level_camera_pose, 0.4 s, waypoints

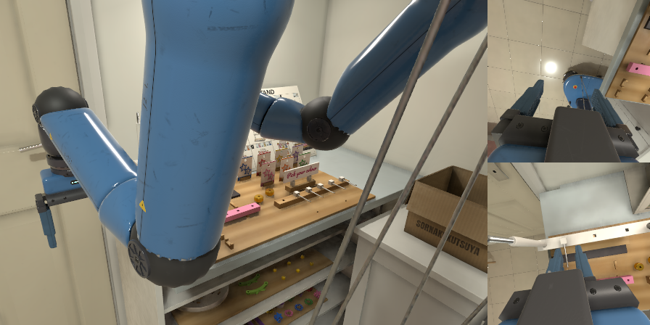R -192 285 817, -28 87 41, 82 0 57, 26. L -288 351 527, 0 100 0, 82 0 57, 94. Base. Camera 483, 1 37 93, 100 -2 0
R452571454472587541582500557026 L428588382500600500582500557094 B500500500

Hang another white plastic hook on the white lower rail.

R490583459472587541582500557026
